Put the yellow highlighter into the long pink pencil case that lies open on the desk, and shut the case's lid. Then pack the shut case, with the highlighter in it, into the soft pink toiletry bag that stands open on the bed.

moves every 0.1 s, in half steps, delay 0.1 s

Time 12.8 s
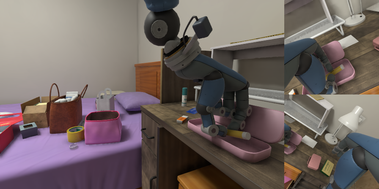C510 R552477252500600500593500537154t526483696i537667699m507668700r478668694e522345149 L555541333511599488407506463000t529445676i533409679m511429604r482432592e491380293

hold
Lt500499500
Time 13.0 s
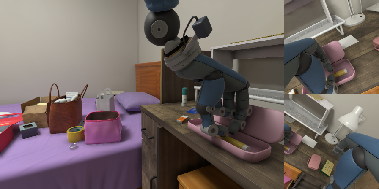C510 R552477252500600500593500537154t526483696i537667699m507668700r478668694e522345149 L555541333511599488407506463002t529446676i533408678m511429604r482432592e491380293

hold
hold
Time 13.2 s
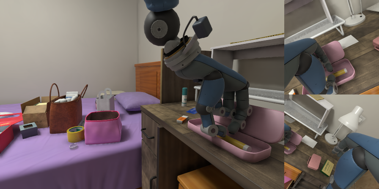C510 R552477252500600500593500537154t526483696i537667699m507668700r478668694e522345149 L555541333511599488407506463002t529446676i533407678m511429604r482432592e491380293

hold
hold
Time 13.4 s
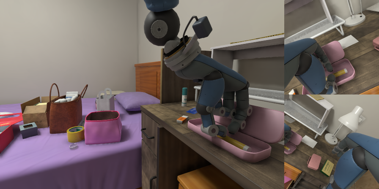C510 R552477252500600500593500537154t526483696i537667699m507668700r478668694e522345149 L555541333511599488407506463001t529445676i533407678m511429604r482432592e491380293

hold
L495472496t500502500i499498500
L492446494
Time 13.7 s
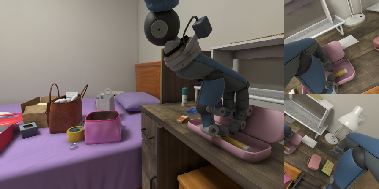C510 R552477252500600500593500537154t526483696i537667699m507668700r478668694e522345149 L555541333511599488407506463001t530445676i533407678m511429604r482432592e491380293

L489412494503500500500i499496500m500501505r500502505e474438488
L490398493504500498500m500501509r500502508e471430478
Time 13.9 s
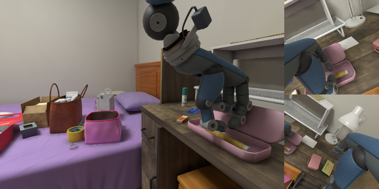C510 R553477252500600500593500537154t526483696i537667699m507668700r478668694e522345149 L554537333511599488407506463003t529446676i532406678m511429604r482432592e490377293

L503404500512500491500i500498500m500501511r500501509e488448456
L518422506519498484500m500500503r500501508e509478437
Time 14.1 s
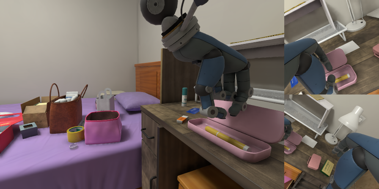C510 R552477252500600500593500537154t526483696i537667699m507668700r478668694e522344149 L554526333513599490408508463005t529447676i532403678m511430611r482434598e488370290

L532452511526498479500m500500504r500501506e535518426
L536472515527498478500m500500504r500501504e548544429
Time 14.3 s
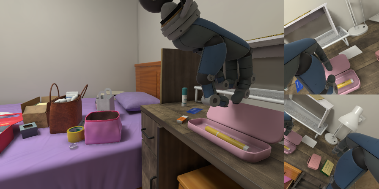C510 R552477252500600500593500537154t526483696i537667699m507668700r478668694e522345149 L556520334518598496408516463005t529447676i532403679m511430614r482435603e487366284

L535490513526498479500m500501505e549556441
L528496513522498481500m500500504r500500501e542556457
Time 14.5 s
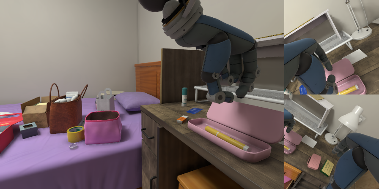C510 R552477252500600500593500537154t526483696i537667699m507668700r478668694e522345149 L559518336525597505410525464005t529447676i532403679m511430617r482435606e491368277

L518498506514498488500
hold
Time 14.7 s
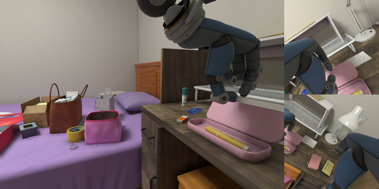C510 R552477252500600500593500537154t526483696i537667699m507668700r478668694e522345149 L562518338530595511412532465005t529447676i532403679m511431619r482435606e494372272

hold
hold
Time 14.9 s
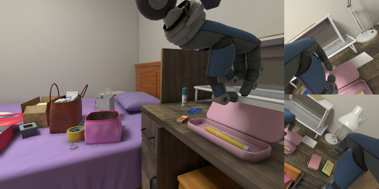C510 R552477252500600500593500537154t526483696i537667699m507668700r478668694e522345149 L563518338532594512413534465005t529447676i532403679m511431620r482435606e496374270

L498498499
Lt500505505i499494506m499499505r500501502
Lt499523518i498471520m498491535r500503520
